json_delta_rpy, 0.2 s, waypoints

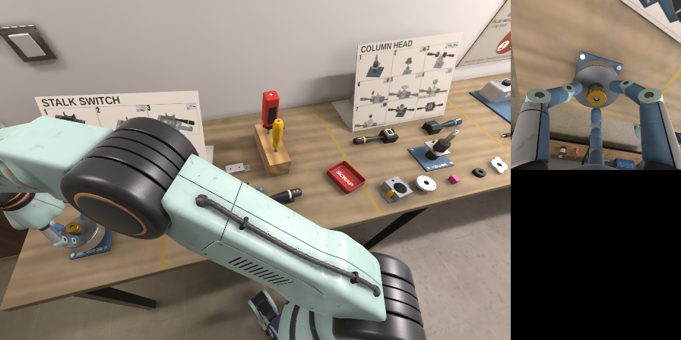R 457 439 942, 0 0 -100, -54 -84 0, 48, tips 0 -32 146, 29 15 147, -28 17 146. Base. Head -33 54. Camera 36 170 1466, 49 -32 -81, -55 -84 0

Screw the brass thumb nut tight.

{"arm": {"position": {"x": 0.3, "y": 0.1, "z": 0.0}, "grip": 0.35, "thumb": {"thumb_x": 0.0, "thumb_y": -0.5, "thumb_z": 0.0}, "index": {"index_x": -0.4, "index_y": 1.9, "index_z": 0.2}, "middle": {"middle_x": -0.7, "middle_y": 0.3, "middle_z": 0.3}}, "base": {"forward": -0.1, "left": -0.2, "turn_left": 0.0}, "head": {"pan": 0.2, "tilt": 0.0}}
